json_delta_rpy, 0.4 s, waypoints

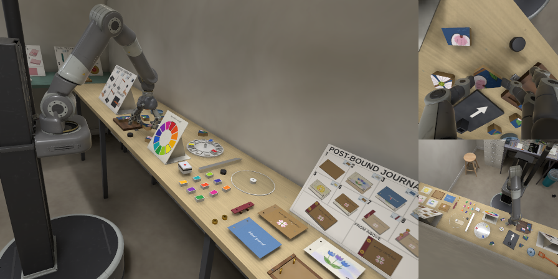R 498 204 64, 3 5 -100, -69 72 2, 52, tips 0 -39 176, 30 95 176, 0 36 178, -30 98 175. Base. Camera 49 -1183 625, 49 77 -40, 86 -49 12

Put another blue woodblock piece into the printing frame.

{"arm": {"position": {"x": -6.5, "y": 12.9, "z": 8.0}, "rotation": {"roll": 5.9, "pitch": -4.7, "yaw": -21.3}, "grip": 0.25, "thumb": {"thumb_x": 0.0, "thumb_y": 8.9, "thumb_z": -1.7}, "index": {"index_x": 0.0, "index_y": -0.8, "index_z": 0.5}, "middle": {"middle_x": 0.0, "middle_y": -14.5, "middle_z": -2.9}, "ring": {"ring_x": 0.0, "ring_y": -0.1, "ring_z": 0.0}}, "base": {"forward": 0.0, "left": 0.0, "turn_left": 0.1}}
